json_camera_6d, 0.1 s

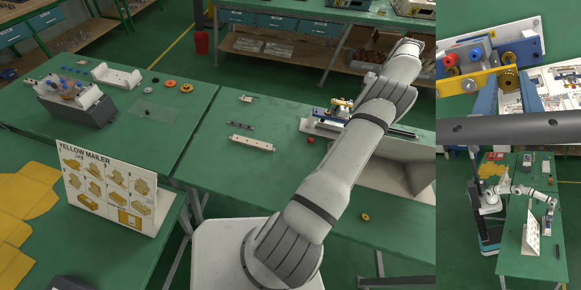R 628 -182 818, 0 59 80, 89 37 -28, 25. Base. Head -2 53. Camera 764, 0 -60 -80
{"arm": {"position": [0.628, -0.182, 0.818], "rotation": [0.463, -0.713, 0.526, 0.886, 0.371, -0.276], "gripper": 0.025}, "base": [0.000, 0.000, 0.000], "head": [-0.036, 0.932]}

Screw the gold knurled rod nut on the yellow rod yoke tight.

{"arm": {"position": [0.628, -0.182, 0.818], "rotation": [0.472, -0.712, 0.520, 0.881, 0.374, -0.289], "gripper": 0.000}, "base": [0.000, 0.000, 0.000], "head": [-0.034, 0.932]}
